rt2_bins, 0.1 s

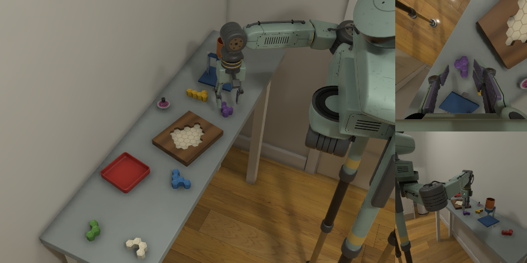R 525 -246 68, 0 0 -100, 94 33 0, 53. Base. Camera 410 905 1091, 13 -69 -71, -98 -19 0

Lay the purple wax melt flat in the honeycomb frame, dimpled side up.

0 128 128 126 128 128 128 143 128 128 128
